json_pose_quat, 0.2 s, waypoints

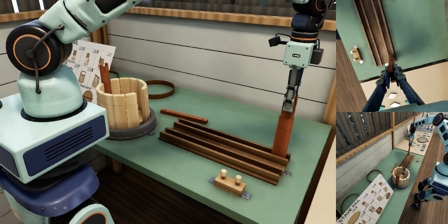R 510 -422 207, -1 0 -100, 100 1 -1, 13. Base. Camera -274 -572 545, 71 54 -45, 60 -80 -1
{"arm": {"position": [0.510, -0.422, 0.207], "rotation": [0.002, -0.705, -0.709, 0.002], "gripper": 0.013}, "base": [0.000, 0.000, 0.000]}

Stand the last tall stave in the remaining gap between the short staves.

{"arm": {"position": [0.510, -0.422, 0.230], "gripper": 0.000}}
